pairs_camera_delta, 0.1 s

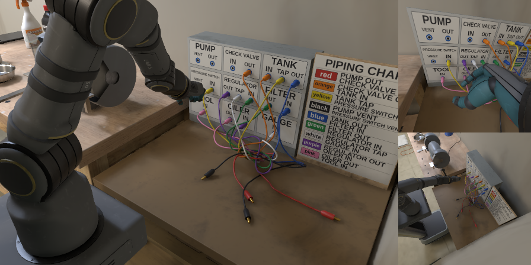R -31 -89 895, -22 38 90, 93 -21 31, 17, tips 13 19 104, 13 60 105, 6 37 62. Base. Camera 550, -1 -86 -51

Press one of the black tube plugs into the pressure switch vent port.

position x=+15 y=+19 z=-15 rotation rx=+0.8 ry=-18.3 rz=-10.9 thumb thumb_x=+0 thumb_y=-1 thumb_z=+0 index index_x=+0 index_y=+0 index_z=+0 middle middle_x=+0 middle_y=+0 middle_z=+0 | base forward=+0 left=+0 turn_left=+0.0
